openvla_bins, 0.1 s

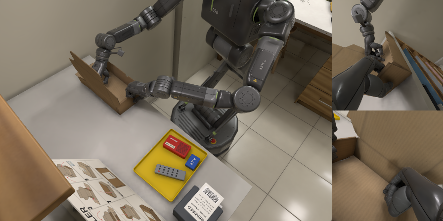R -304 -106 1082, 8 73 68, -51 62 -60, 0, tips 21 44 80, 17 50 125, 6 44 75, -10 40 66, -22 39 60. L -149 -51 1017, -38 59 71, 70 68 -20, 4, tips 15 -40 123, 22 -58 124, 6 -59 124, -10 -44 56, -22 -42 51. Base. Camera 1664, 1 -58 -81

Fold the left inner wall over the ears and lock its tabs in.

128 128 128 128 128 128 0 128 128 128 128 128 128 128 128 128 128 128 128 128 128 128 128 128 129 122 133 125 0 128 128 128 128 128 128 128 128 128 128 128 128 128 128 128 128 128 128
